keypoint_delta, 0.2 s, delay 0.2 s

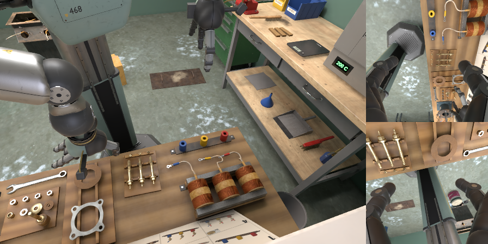R -248 511 295, -19 96 20, -97 -14 -22, 91, tips 0 -58 145, 23 99 133, 0 51 146, -23 99 133. L 68 305 513, 0 100 1, 11 1 -99, 92, tips 0 58 146, 23 -102 129, 0 -51 147, -23 -102 129. Base. Camera 762, 2 77 64, 100 -3 0

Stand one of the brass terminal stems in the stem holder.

R525533501474496494526504506t500512500i500504496m500482500r500504496 L554541496548499550454501446t500487500i500500500m500518485r500500500 B500500500
